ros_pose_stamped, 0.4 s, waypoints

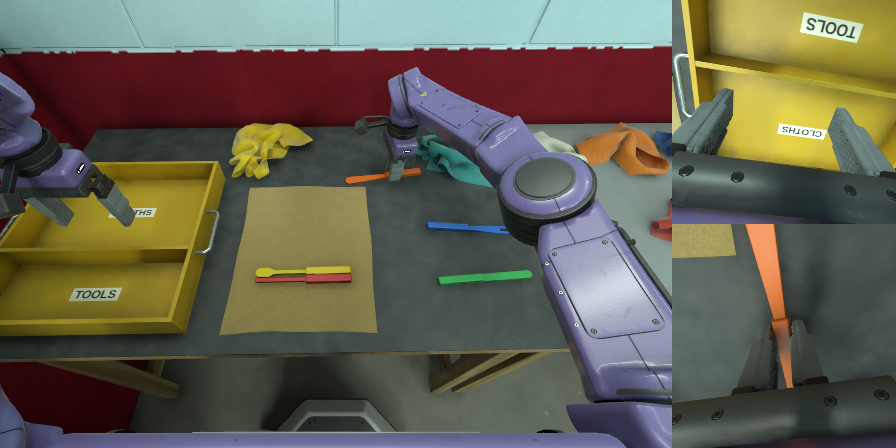R 674 -141 17, 0 0 -100, 99 16 0, 18. L 432 397 158, 0 0 -100, 0 100 0, 94. Base. Head 0 54. Camera 123 0 568, 58 0 -81, 0 -100 0
right_pose: {position: {x: 0.6739, y: -0.1413, z: 0.0172}, orientation: {x: -0.650, y: -0.760, z: 0.001, w: 0.001}}
right_gripper: {position: 0.0176}
left_pose: {position: {x: 0.4318, y: 0.3974, z: 0.1584}, orientation: {x: 0.000, y: -1.000, z: 0.000, w: 0.000}}
left_gripper: {position: 0.0940}
base: {forward: 0.0000, left: 0.0000, turn_left: 0.000}
head: {pan: 0.000, tilt: 0.951}

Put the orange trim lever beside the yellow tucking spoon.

right_pose: {position: {x: 0.6686, y: -0.1368, z: 0.0471}, orientation: {x: -0.649, y: -0.761, z: 0.001, w: 0.001}}
right_gripper: {position: 0.0111}
left_pose: {position: {x: 0.4312, y: 0.3983, z: 0.1582}, orientation: {x: 0.000, y: -1.000, z: 0.000, w: 0.000}}
base: {forward: 0.0000, left: 0.0000, turn_left: 0.001}
head: {pan: -0.003, tilt: 0.949}
